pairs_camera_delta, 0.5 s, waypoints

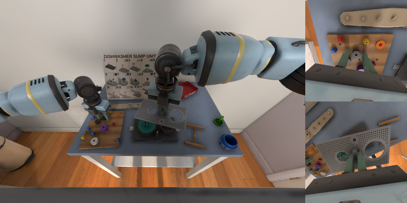R 43 36 422, 0 69 72, 96 21 -20, 10. L -268 86 558, 0 69 72, 99 12 -12, 39. Base. Head 0 46. Camera 488, 0 -69 -72

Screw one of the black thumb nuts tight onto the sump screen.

R: position x=-27 y=+26 z=+32 rotation rx=+0.0 ry=-11.3 rz=-11.3 grip=-10 | L: position x=+0 y=+0 z=+0 | head pan=-0.1 tilt=-0.1
